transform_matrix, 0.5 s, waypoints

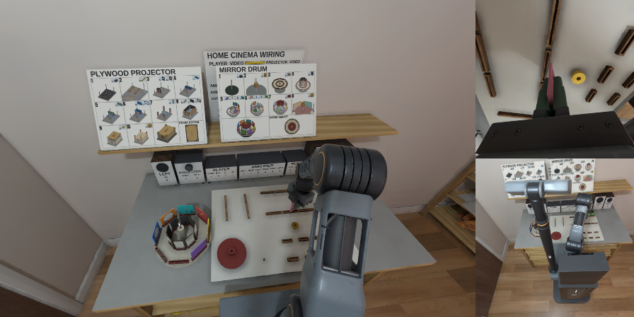R 479 -145 91, 0 -2 -100, -92 -40 1, 2. Base. Head -6 39. Camera 25 158 740, 77 -8 -63, -10 -100 0
matrix: 0.401 -0.916 -0.005 0.479 -0.916 -0.401 -0.016 -0.145 0.012 0.011 -1.000 0.091; gripper: 0.002
base: 0.000 0.000 0.000
head: -0.100 0.682

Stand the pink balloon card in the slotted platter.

matrix: 0.819 -0.573 -0.021 0.440 -0.574 -0.819 -0.020 0.013 -0.005 0.029 -1.000 0.128; gripper: 0.000
